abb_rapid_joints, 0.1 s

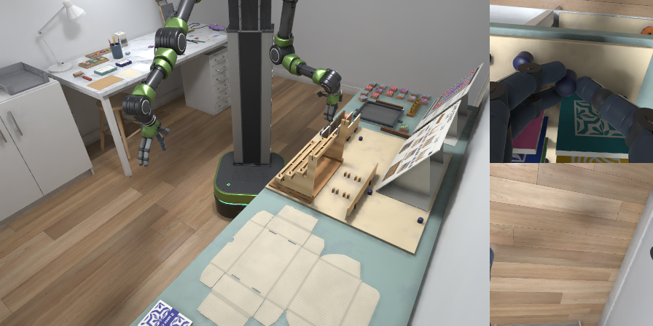R joints 10 53 22 2 -104 3, 691 -326 137, 19 -3 -98, 96 -22 19, 126, tips 0 -75 146, 12 74 147, -12 74 147. L joints 40 -17 108 -39 -103 -76, 226 433 66, 0 1 -100, -86 51 0, 7, tips 0 11 145, 12 -13 146, -12 -13 146. Torso joints 698. Base. Camera 1711 167 914, -78 -10 -61, -10 99 -3
T_ROB_R: MoveAbsJ [10.1,53.3,21.8,1.9,-104.0,2.7], vmax, fine, tool0;
T_ROB_R: g_MoveTo 126.1;
T_ROB_R: Set_thumb [0.0,-74.9,145.6];
T_ROB_R: Set_index [11.5,73.6,146.7];
T_ROB_R: Set_middle [-11.5,73.6,146.7];
T_ROB_L: MoveAbsJ [40.4,-17.1,108.3,-38.9,-102.6,-76.1], vmax, fine, tool0;
T_ROB_L: g_MoveTo 7.3;
T_ROB_L: Set_thumb [0.0,11.2,144.9];
T_ROB_L: Set_index [11.5,-13.1,146.5];
T_ROB_L: Set_middle [-11.5,-13.5,146.4];
Set_torso [697.9];
Set_base [0.0,0.0,0.0];

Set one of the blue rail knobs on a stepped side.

T_ROB_R: MoveAbsJ [10.1,53.5,21.4,1.9,-103.8,2.7], vmax, fine, tool0;
T_ROB_L: MoveAbsJ [34.1,-15.6,114.7,-39.5,-109.1,-80.7], vmax, fine, tool0;
T_ROB_L: g_MoveTo 0.0;
T_ROB_L: Set_thumb [0.0,2.4,141.3];
T_ROB_L: Set_index [11.5,-5.1,143.5];
T_ROB_L: Set_middle [-11.5,-6.8,144.0];
